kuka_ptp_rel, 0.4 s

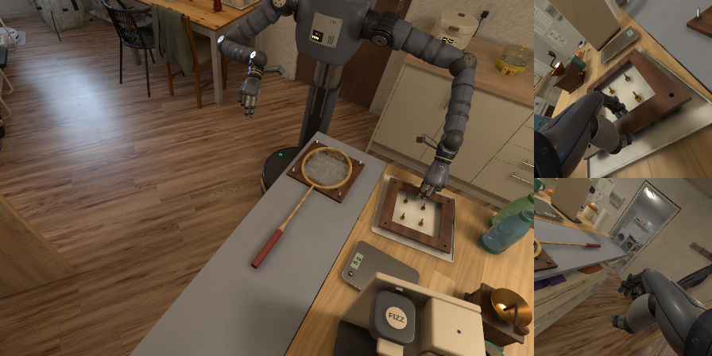R joints 27 44 -46 129 10 -66 50, 509 -130 163, 36 10 -93, 90 24 38, 42, tips 15 18 124, 24 75 126, 6 75 126, -10 40 66, -22 39 59. L joints -33 81 5 82 93 -23 -11, 431 611 38, 2 0 -100, -100 -9 -2, 34, tips 15 -24 124, 24 -73 125, 6 -73 125, -10 -43 56, -22 -42 51. Torso joints 835. Base. Camera 1412 364 967, -59 -26 -76, -47 88 7

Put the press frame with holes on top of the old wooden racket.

R: PTP_REL {A1 -0.51, A2 -0.04, A3 -0.18, A4 -0.31, A5 -0.64, A6 0.57, A7 0.15}
L: PTP_REL {A1 -6.99, A2 -1.88, A3 9.68, A4 1.74, A5 -1.32, A6 -1.10, A7 -0.86}
L: GRIP(19.0)
L: SET_thumb({thumb_x -0.2, thumb_y 0.6, thumb_z 0.9})
L: SET_little({little_x -0.4, little_y -0.4, little_z -0.9})
SET_torso({t1 4.2})
